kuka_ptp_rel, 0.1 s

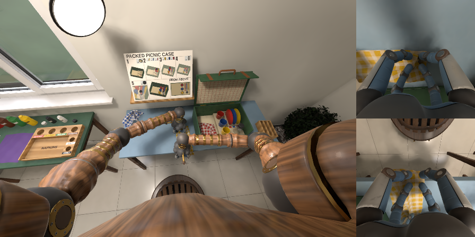R joints 55 44 -129 111 33 -80 35, 386 -75 29, 0 1 -100, 73 68 0, 33, tips 0 -26 179, 26 0 179, 0 26 179, -26 0 179. L joints 12 43 -89 72 42 -77 -72, 605 -82 29, 5 0 -100, 73 68 4, 32, tips 0 26 179, 25 0 179, 0 -25 179, -25 0 179. Torso joints 555. Base. Camera 106 -11 1005, 53 -7 -84, -13 -99 0

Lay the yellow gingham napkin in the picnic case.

R: GRIP(32.4)
R: SET_thumb({thumb_x 0.0, thumb_y 0.9, thumb_z -0.3})
L: GRIP(32.7)
